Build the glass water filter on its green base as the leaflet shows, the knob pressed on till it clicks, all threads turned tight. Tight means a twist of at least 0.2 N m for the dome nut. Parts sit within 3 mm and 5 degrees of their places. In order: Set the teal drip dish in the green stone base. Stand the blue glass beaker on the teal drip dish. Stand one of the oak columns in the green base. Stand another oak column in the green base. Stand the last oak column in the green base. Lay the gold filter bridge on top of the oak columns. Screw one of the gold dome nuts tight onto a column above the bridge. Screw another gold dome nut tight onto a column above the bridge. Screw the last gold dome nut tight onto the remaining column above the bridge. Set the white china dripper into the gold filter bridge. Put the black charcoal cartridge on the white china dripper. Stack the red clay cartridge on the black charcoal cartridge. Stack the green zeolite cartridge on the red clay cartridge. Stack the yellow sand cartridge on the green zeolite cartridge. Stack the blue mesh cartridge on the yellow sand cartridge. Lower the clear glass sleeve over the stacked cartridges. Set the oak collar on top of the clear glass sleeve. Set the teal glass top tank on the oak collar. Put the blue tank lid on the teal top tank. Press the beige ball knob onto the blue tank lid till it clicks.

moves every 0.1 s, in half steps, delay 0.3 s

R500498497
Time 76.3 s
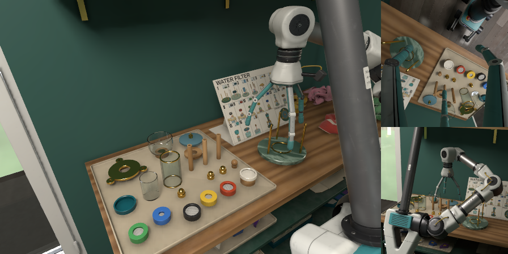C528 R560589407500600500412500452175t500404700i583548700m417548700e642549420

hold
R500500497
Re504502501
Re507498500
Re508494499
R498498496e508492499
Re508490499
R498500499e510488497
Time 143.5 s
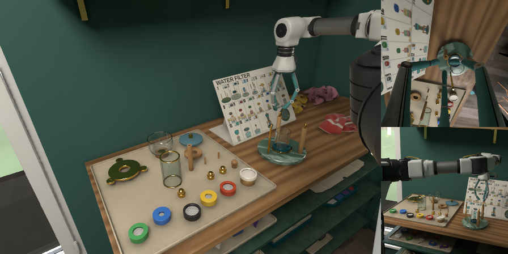C528 R581597472500600501523501403030t500478699i518511700m481511700e631520396

R379492445499524502500e455510537
R380496444500522500500e451514539
R381496442500522500500e449514539
R378496442500524500500e442516542
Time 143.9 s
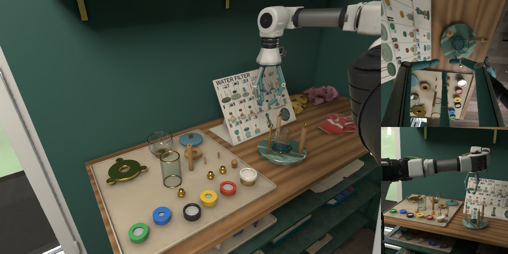C528 R563590464500600500509500400030t500478699i518511700m481511700e627517398

R380496444500524500500e436518542
R380498444499524502500e432520542
R380496444499522502500e423526543
R380498444499524502500
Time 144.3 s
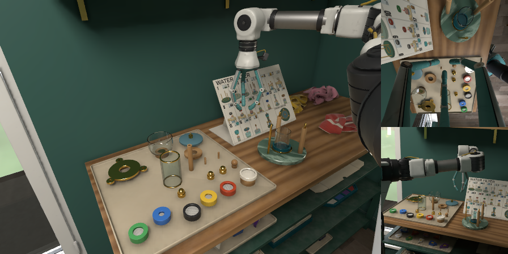C528 R542590454500600501495501400030t500478699i518511700m481511700e619519405

R380496444500524500500
R381498442500524500500
R383500443500522500500
R389518445500522500500
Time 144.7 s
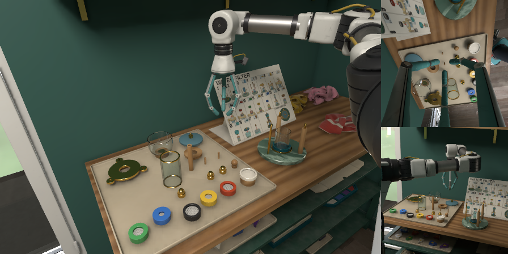C528 R520590445500600500481500402030t500478699i518511700m481511700e606523412

R400538451500522500500
R426562462500522500500
R453572475500518503500
R480566487500514503500
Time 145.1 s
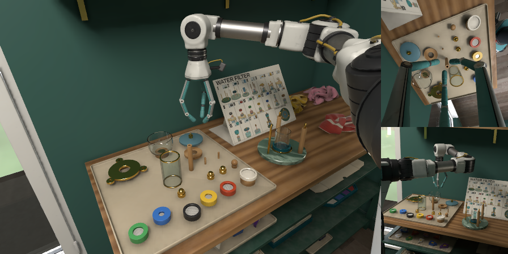C528 R500592436501600500467500405030t500478699i518511700m481511700e589528418

R493548492
R499526494
R502510497500502500500
R502502497
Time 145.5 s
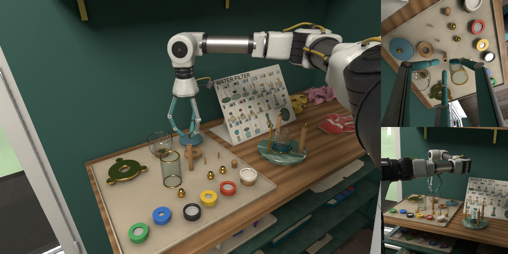C528 R491604432500600500457500409030t500478699i518511700m481511700e580532420

hold
hold
hold
hold
hold
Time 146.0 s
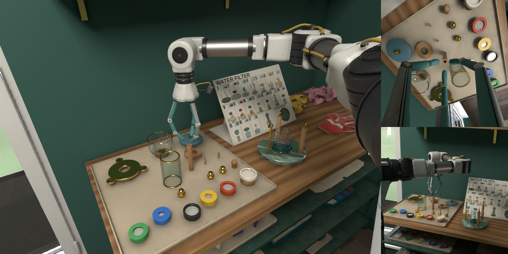C528 R491607432500600500456500410030t500478699i518511700m481511700e580533420

R502496497
R505496496
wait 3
R500518497
R500542497
R502570497
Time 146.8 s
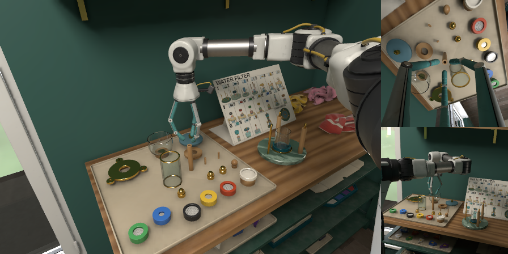C528 R492607432500600500456500410030t500478699i518511700m481511700e580533420

R501584498
R501586498
R502582497t500502500i497498500m503498500
R501564496t500504500i495497500m505497500
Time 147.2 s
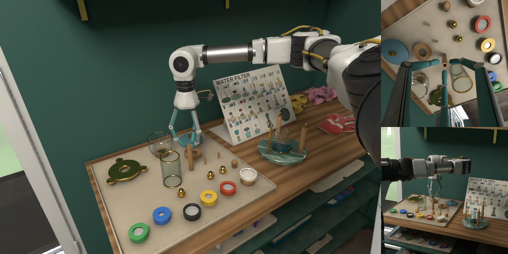C528 R492615432500600500456500410030t500478699i518511700m481511700e580534420

R501546496t500504500
R502524497t500504500i495497500m505497500
R501508498t500504500i495497500m505497500
Rt500504500i495497500
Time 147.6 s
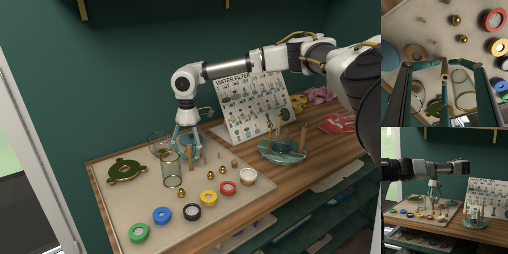C528 R492629432500600500456500410023t500481699i515509700m485509700e578536420

Rt500504500i499499499m500500499
Rt500504500m500500499
Rt500501499i495497498m504498498
Rt500504498i490494497m511494497
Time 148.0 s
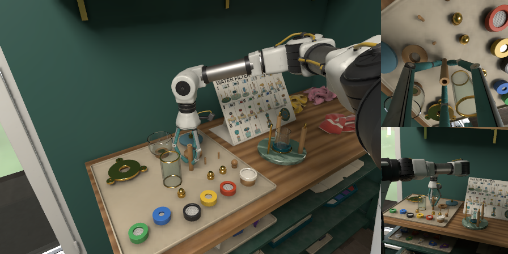C528 R492631432500600500456500410015t500486699i512507701m488507700e578537420

R501492496t500508497i485492495m516491495
R501472496t500510497i484492494m516491494
R502446497
R510414500i484494494m516491494
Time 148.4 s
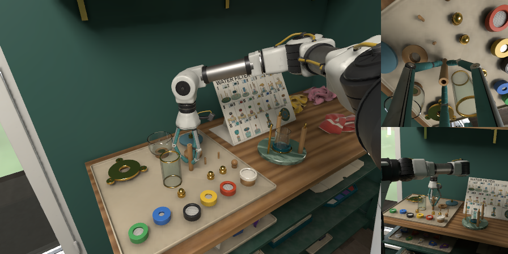C528 R492631432500600500456500410013t500487699i511505700m488507699e578537420

R523396502
R550396507500498500500
R578408513
R601426518
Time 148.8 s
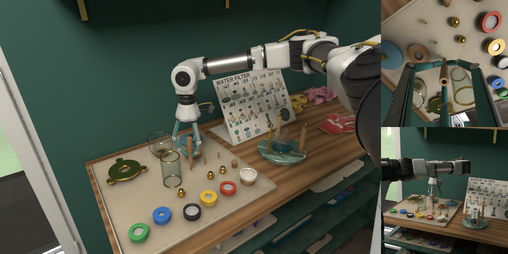C528 R492622432500600500456500410012t500488699i510505699m488506700e579535420

R612440521500498500500e599456471
R617450520
R619452521
R621454522
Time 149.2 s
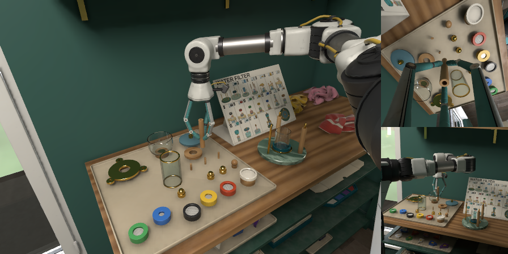C528 R506606435500600500457500410012t500488699i510505699m488506700e591528418

R619452521498498499500
R619452521e585468446
R619452521i484495495e578476446
R619452521500498500500
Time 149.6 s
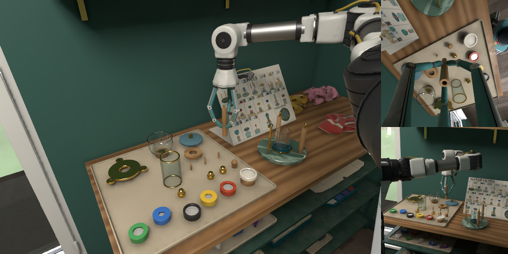C528 R527598439499600500458500409012t500488699i510505699m488506700e609520410

R619452521
R616456521501498498500
R607466520e552490449
R588494515
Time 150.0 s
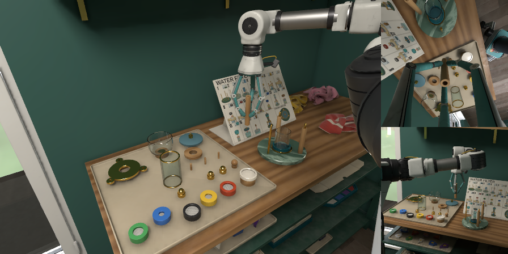C528 R548590443499600500459499409012t500488699i510506700m488506700e624514400

R564524510
R535540506
R514538501m517492493
R503524500
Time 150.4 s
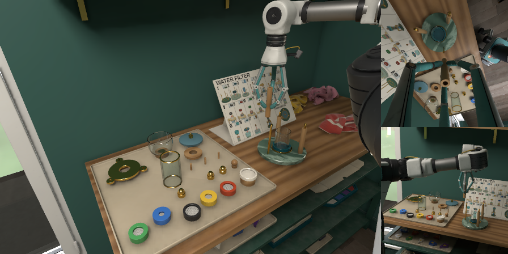C528 R566586447500600500460500408012t500488699i510506700m488506700e635512390

hold
hold
hold
hold
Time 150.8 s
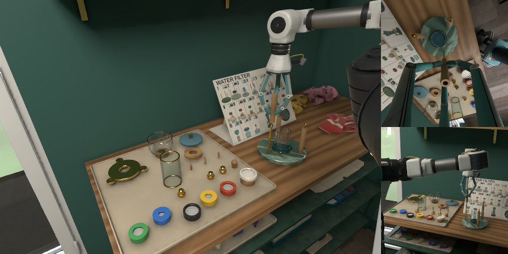C528 R569593447500600500460500408012t500488699i510506700m488507700e637512388

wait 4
Rm518493493
hold
R497498498
hold
R497498498
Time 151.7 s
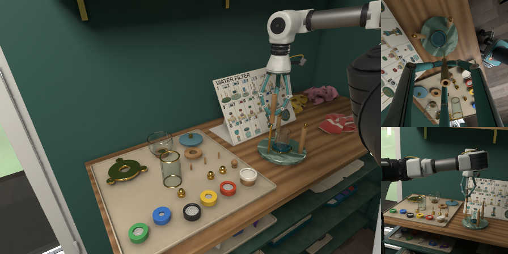C528 R569593447500600500460500408012t500489699i510506700m488507700e636512388

R497498498
hold
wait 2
R500500497
R502502497
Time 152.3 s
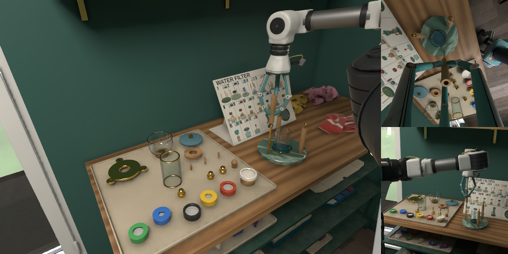C528 R569593447500600500460500408012t500489699i510506700m488507700e636512388

R502506497
R500508497t499507497
R500508497
R497510498
R498510499
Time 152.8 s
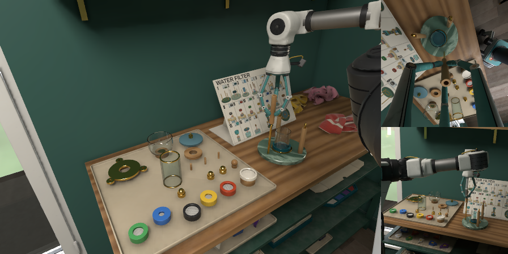C528 R569594447500600500460500408012t500489699i510506700m488507700e636512388

R498508499
R500504497
hold
hold
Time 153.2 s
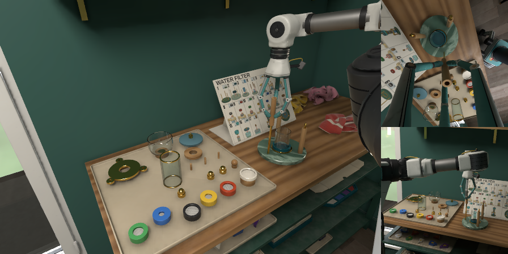C528 R569596447500600500460500408012t500489698i510506700m488507700e636513389

R500498497
hold
hold
R498500499t499506499i484495494m517491493
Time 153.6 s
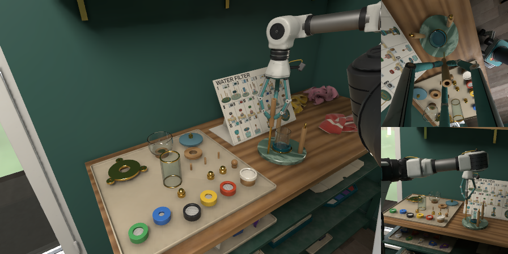C528 R569597447500600500460500408012t500489698i510506700m488507700e636513389

R498504499
R500506500
R500508500
R498508499
R498514499
R498528499e497518508
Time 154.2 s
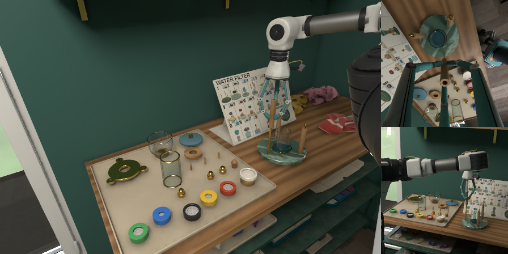C528 R569598447500600500460500408012t500488699i510506700m488507700e636513389

R500548497
R500574497
R498594499t499505498i487496495m516494494
R497602498t499505498e483528522
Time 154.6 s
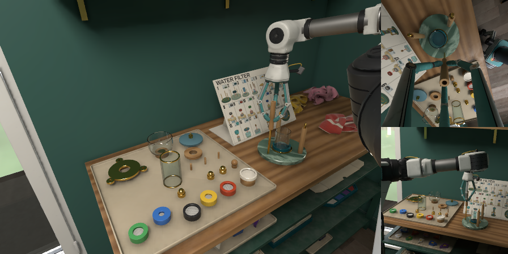C528 R569601448500600500460500408012t500488699i510506700m488506700e636514389

R498596499t499505498e483530522
R500578497t499505498
R500556497
R500530497
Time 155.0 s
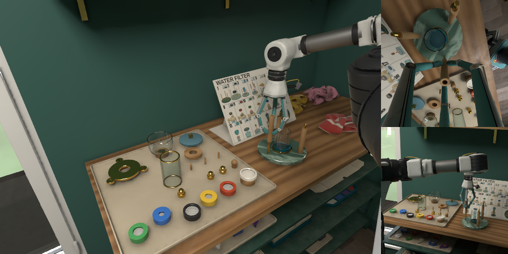C528 R569616448500600500460500408013t500488699i510506700m488507700e634517392

R498512496
hold
hold
Rt499507498i484496495m518492493
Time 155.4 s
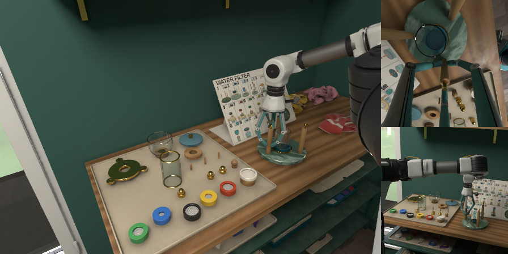C528 R569628448500600500460500408013t500488698i510506700m489507700e632520394

Rt499507498
R498504499t499507498
R498510499t499507498
hold
hold
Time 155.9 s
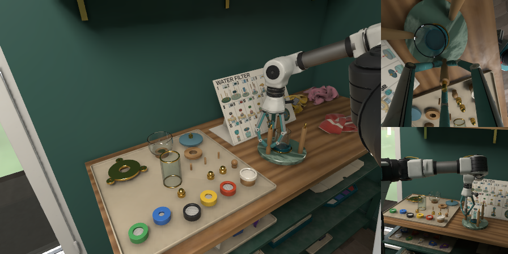C528 R569628448500600500460500408012t500488698i510506700m489507699e632520394

hold
R500498500
hold
hold
R498500499
